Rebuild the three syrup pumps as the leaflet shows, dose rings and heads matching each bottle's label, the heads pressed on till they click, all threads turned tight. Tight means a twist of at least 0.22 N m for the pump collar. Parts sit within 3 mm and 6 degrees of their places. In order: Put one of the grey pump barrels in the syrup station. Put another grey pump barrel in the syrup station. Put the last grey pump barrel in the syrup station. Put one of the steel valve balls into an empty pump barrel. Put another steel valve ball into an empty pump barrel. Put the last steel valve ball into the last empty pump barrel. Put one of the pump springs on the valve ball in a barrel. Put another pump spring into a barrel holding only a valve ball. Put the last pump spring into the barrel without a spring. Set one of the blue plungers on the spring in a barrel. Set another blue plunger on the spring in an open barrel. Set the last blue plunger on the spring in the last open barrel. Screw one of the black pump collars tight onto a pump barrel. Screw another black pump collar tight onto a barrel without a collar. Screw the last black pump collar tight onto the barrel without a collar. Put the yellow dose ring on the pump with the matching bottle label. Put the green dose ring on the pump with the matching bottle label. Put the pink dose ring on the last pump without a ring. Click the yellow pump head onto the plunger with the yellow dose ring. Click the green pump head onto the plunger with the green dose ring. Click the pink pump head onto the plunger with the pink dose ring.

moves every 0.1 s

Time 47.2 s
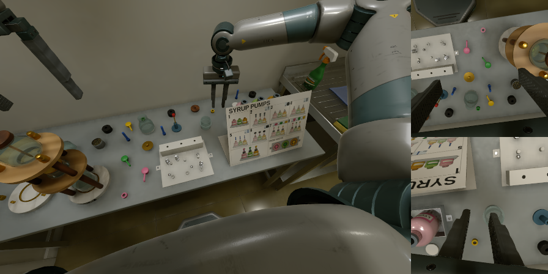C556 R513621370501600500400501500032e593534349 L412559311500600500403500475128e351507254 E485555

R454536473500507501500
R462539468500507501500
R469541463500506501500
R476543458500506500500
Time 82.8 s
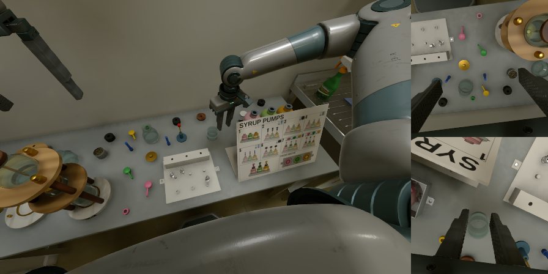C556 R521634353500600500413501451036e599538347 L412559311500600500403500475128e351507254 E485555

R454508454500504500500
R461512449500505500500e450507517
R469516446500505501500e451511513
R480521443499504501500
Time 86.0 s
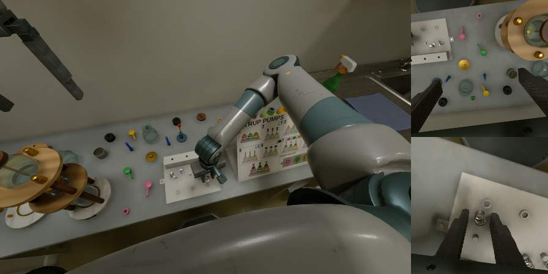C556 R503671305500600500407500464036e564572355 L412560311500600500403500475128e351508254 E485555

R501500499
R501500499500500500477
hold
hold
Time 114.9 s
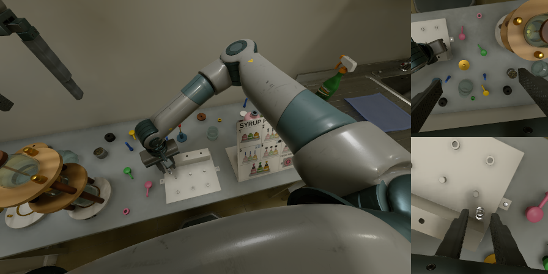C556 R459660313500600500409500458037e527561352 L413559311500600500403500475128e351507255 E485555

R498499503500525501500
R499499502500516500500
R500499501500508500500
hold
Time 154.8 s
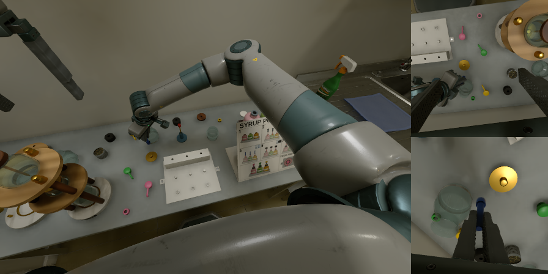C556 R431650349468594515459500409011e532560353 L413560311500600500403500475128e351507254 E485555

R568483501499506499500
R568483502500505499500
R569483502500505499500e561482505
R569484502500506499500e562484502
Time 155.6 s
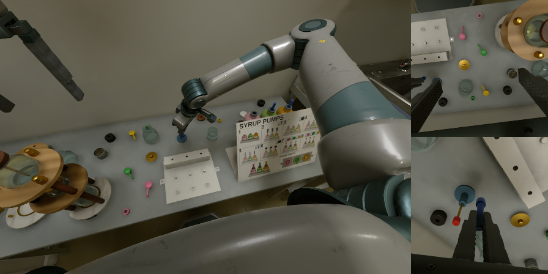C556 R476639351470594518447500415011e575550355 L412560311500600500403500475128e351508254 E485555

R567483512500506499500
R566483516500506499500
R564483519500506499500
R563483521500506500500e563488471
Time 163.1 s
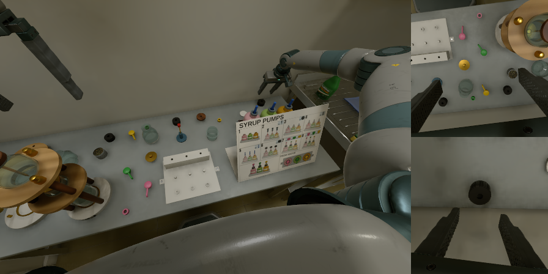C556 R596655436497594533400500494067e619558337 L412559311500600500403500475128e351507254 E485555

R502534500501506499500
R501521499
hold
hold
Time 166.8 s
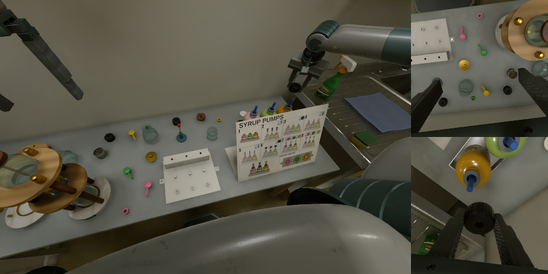C555 R614618400523594526428499569047e643541312 L412559311500600500403500475128e350508255 E485555

R508504481499509500500
R503510491
R501507496
hold
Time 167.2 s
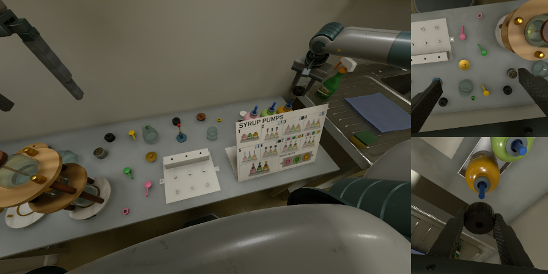C556 R616620396525594523434500575047e645542309 L412559311500600500403500475128e350508254 E485555

hold
hold
hold
R497511497
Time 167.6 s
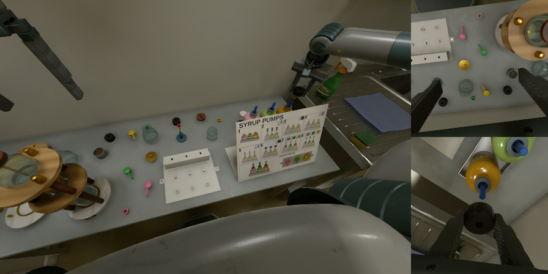C555 R616620396525594523434500575047e645542309 L412559311500600500403500475128e350508255 E485555

R494522495
R493528493
R493527494
R495522495500500500500
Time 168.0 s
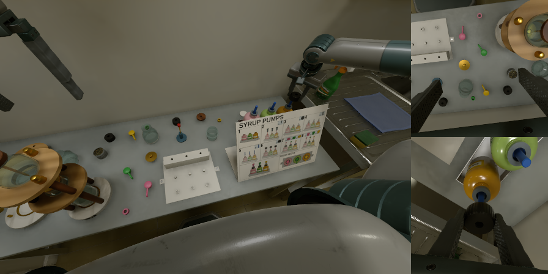C556 R614628394525594523434500575047e644544310 L412559311500600500403500475128e350508254 E485555

R497518496
R498513497
R499510498e498509504
hold
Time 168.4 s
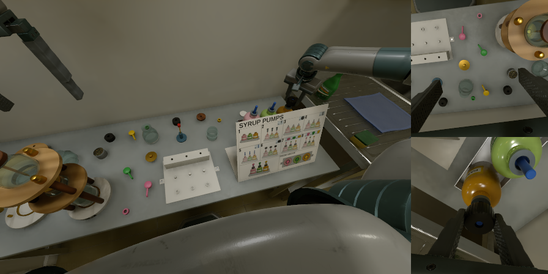C556 R614633393526594523434500575047e644546311 L412559311500600500403500475128e350507254 E485555

hold
hold
hold
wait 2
R499504498
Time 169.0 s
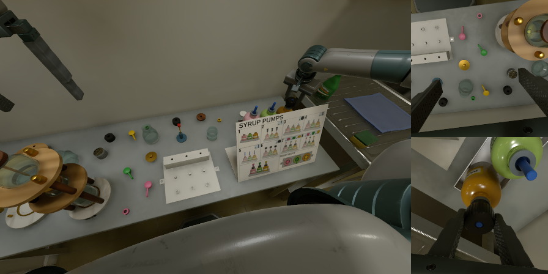C556 R614635394526594523434500575047e644548311 L412560311500600500403500475128e350508254 E485555

R499509498
R500512499
R500511499
R500509499
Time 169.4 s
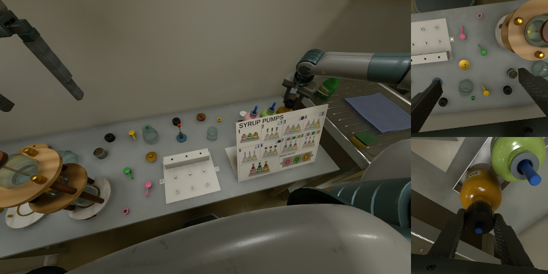C556 R614638393526594523434500575047e644549312 L412560311500600500403500475128e350508254 E485555

R500507499
R500505499
R500505499
R500505499
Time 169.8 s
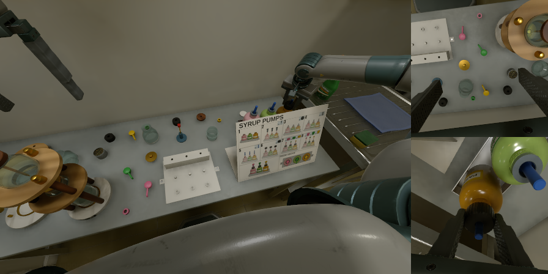C556 R614641394526594523434500575047e643550312 L412560311500600500403500475128e350508254 E485555

R500505499
R500503499
hold
hold
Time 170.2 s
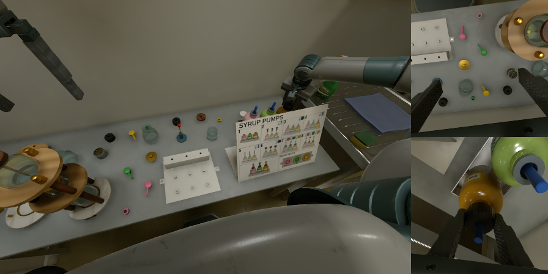C555 R614642394526594523434500575047e643550313 L412560311500600500403500475128e351508255 E485555

R500501499500500500515
hold
hold
hold
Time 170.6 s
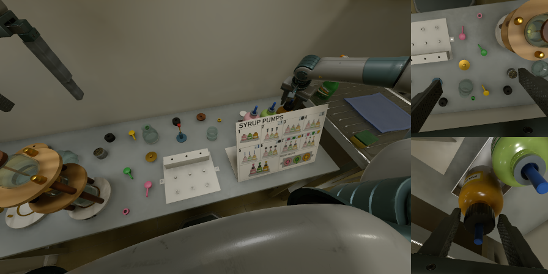C556 R614643394526594522434500575062e643550313 L412560311500600500403500475128e350508254 E485555

R499498498498500503500
R499498497493500508500
R499498498489500512500
R498498498487500515500
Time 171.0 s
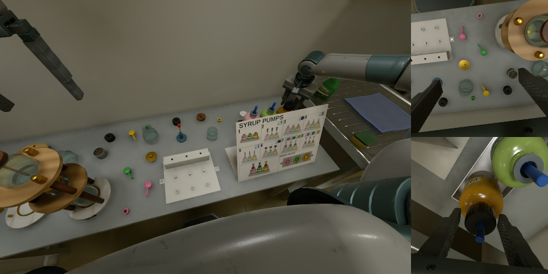C555 R614643393517598514434500575062e643550313 L412560311500600500403500475128e350508255 E485555

R497497498487500515500
R497497498488500514500
R498497498491500511500
hold
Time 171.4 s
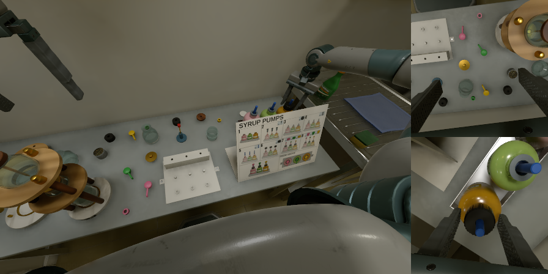C556 R613642393501600501434500575062e641550315 L412560311500600500403500475128e350508254 E485555

R499498499498500503500
R499498499
hold
hold
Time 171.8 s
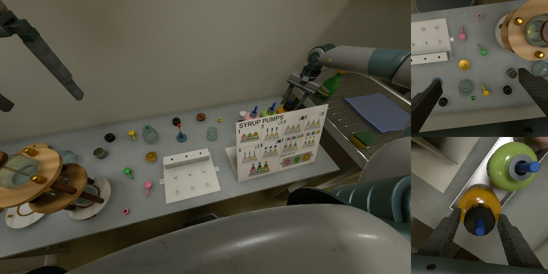C556 R613642393500600500434500575062e641551316 L412560311500600500403500475128e350508254 E485555

R499499499500481500500e497497503
R499499499500461500500
R500498499500447500500
R500498499500442499500
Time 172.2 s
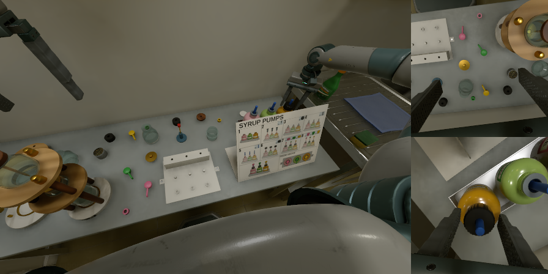C556 R613642393499600500408500540062e641550316 L412560311500600500403500475128e350508254 E485555

R500498499500441499500
R499498498500444500500e498500502
R499499498500460500500
hold
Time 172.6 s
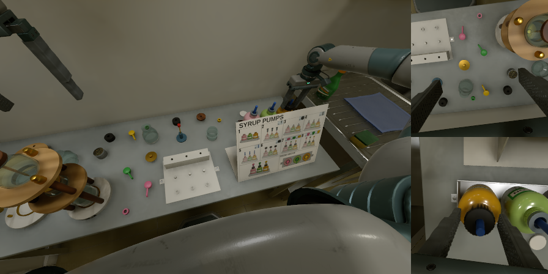C556 R613642393500600500401500483062e641550316 L412559311500600500403500475128e350507254 E485555

hold
hold
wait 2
R500498499500500500479
hold
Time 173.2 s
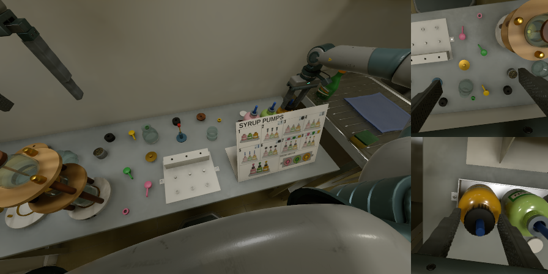C556 R613642393500600500402500480049e641550316 L412559311500600500403500475128e350507254 E485555

hold
hold
R499498499500512500500
R499499499501534500493
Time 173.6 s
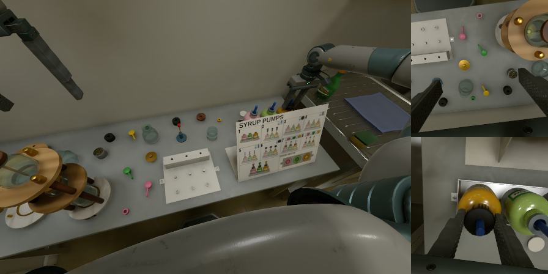C556 R613642393500600499401500483047e641550316 L412559311500600500403500475128e350507254 E485555

R499499499501554500500
R500499499500565500504e498499502
R500499499500569500500
R500499499500570500500
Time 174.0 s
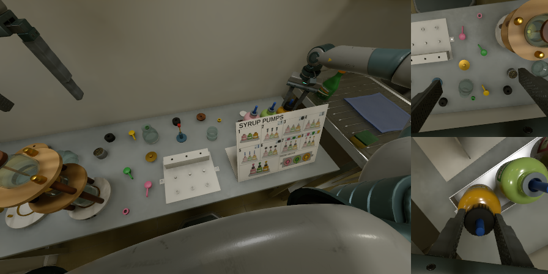C556 R613642393500600500418500558047e641550316 L412560311500600500403500475128e350508254 E485555

R500499499500570500500e497496503
R500499499500570500500
R500499499500570499500
R500499499500571499500
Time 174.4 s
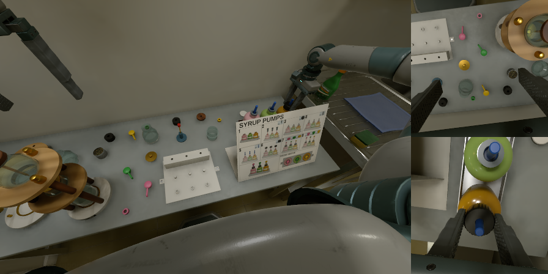C556 R613642393500600500477500597047e641549316 L412559311500600500403500475128e351507254 E485555

R500499499500571500500
R500499499500570500500e497498504
R500499499500570500500
R500499499500570500500
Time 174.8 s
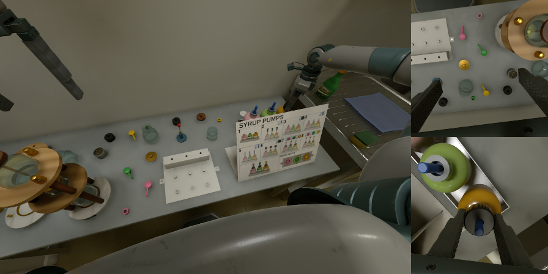C556 R613643393500600500564500576047e641549316 L412559311500600500403500475128e351507254 E485555

R500499499500571500500
R500499499500570500500e497496503
R500499498500570500500
R500499498499570500500
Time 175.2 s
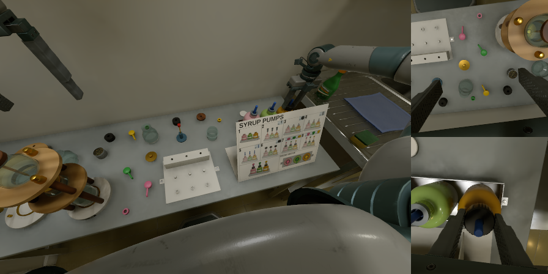C556 R613642393500600500600500504047e641548316 L412559311500600500403500475128e351507254 E485555

R500499498499571500500
R499499498500571500500
R499499499500570500500e497497503
R499499499500570500500
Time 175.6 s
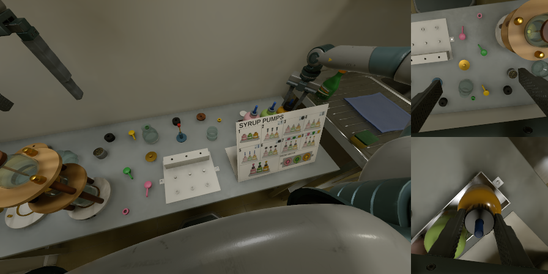C556 R613643393500600500571500429047e640548316 L412559311500600500403500475128e350507254 E485555

R499499499500570500500
R500499499500570500500
R500499499500570500500e497497503
R500499499500570500500
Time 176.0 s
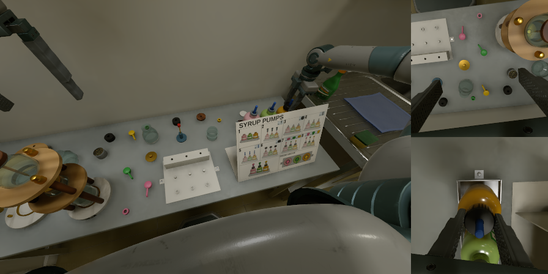C556 R613643393500600500496500400047e640548317 L412559311500600500403500475128e350507254 E485555

R500499499500571500500
R500499499500571500500
R499499499500558500500
R499499499500536500500
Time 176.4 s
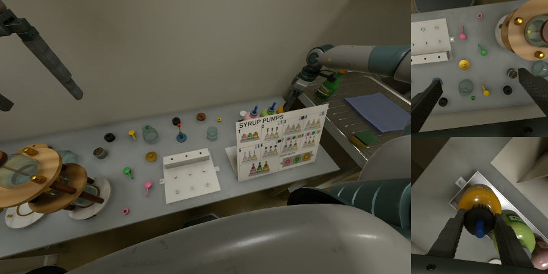C556 R613643393500600500429500430047e640547317 L412559311500600500403500475128e350507254 E485555

hold
hold
hold
hold
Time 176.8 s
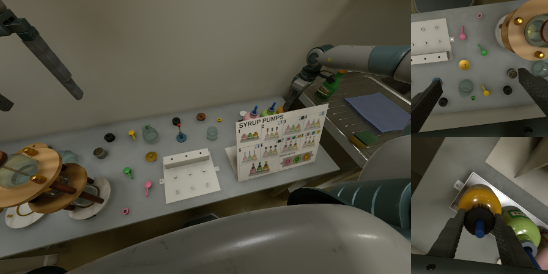C556 R613643393500600500423500436047e640547317 L412559311500600500403500475128e350507254 E485555

R500498499500500500515
hold
hold
hold
R499499498500496500500
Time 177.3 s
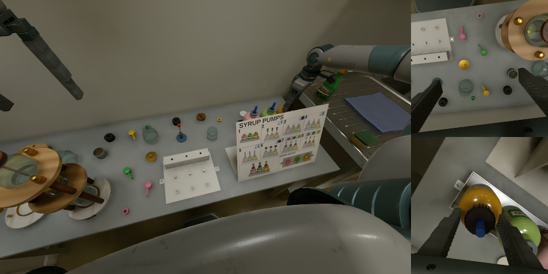C556 R613643393500600500423500436062e640547317 L412559311500600500403500475128e350507254 E485555

R499499498500477500500
R499499498500455500500
R500499499500439500500
R500498499500433500500
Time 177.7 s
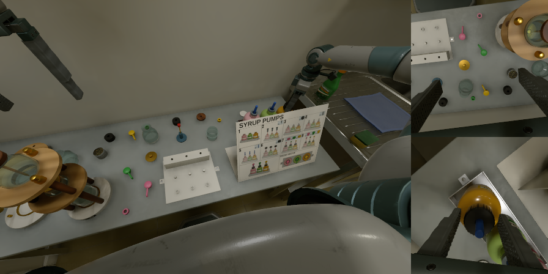C556 R613643393500600500456500410062e640548317 L412559311500600500403500475128e350507254 E485555

R500498499500431500500
R499498499500430500500
R499499498500430501500
R499499499500430501500e499500500
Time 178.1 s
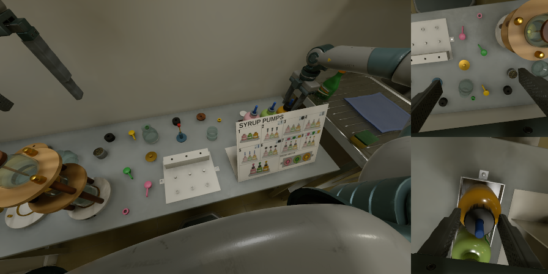C556 R613643393500600499535499406062e640549316 L412559311500600500403500475128e350507254 E485555

R500499499501430500500
R499498499501429500500
R499498499500429500500
R499499498500430500500
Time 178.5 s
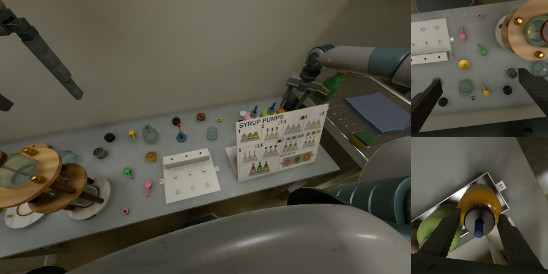C556 R613643393500600500593500463062e641550316 L412559311500600500403500475128e351507254 E485555

R499499499500430500500e498500502
R500499499500430500500
R499498499500430500500
R499498499500430500500
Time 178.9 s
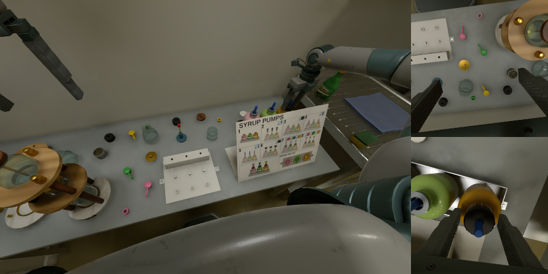C556 R613643393500600500594500533062e641550316 L412559311500600500403500475128e350507254 E485555

R499498499500430501500e498500502
R500499499500430501500
R500499499500430500500
R499499499500430500500
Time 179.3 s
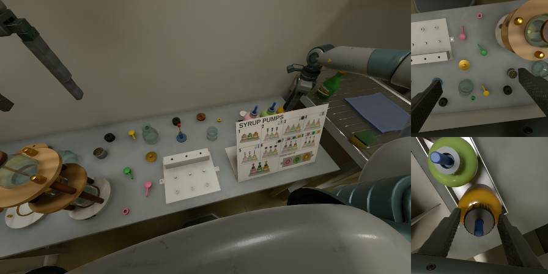C556 R613643393500600500540500592062e641551316 L412559311500600500403500475128e350507254 E485555

R499498498500430500500e498500502
R500498498500430500500
R500498499500430500500
R500499499500430500500
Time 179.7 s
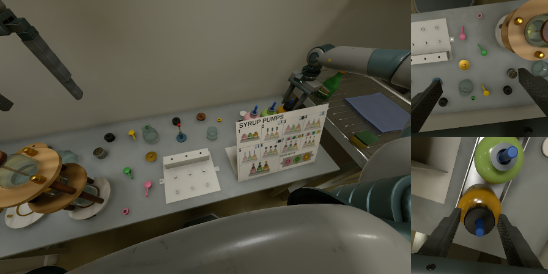C556 R613643393500600500450500587062e641551316 L412559311500600500403500475128e351507254 E485555

R499499499500430500500e498501502
R499498499500430500500
R499498499500430500500
R499498498500433500500e498499502
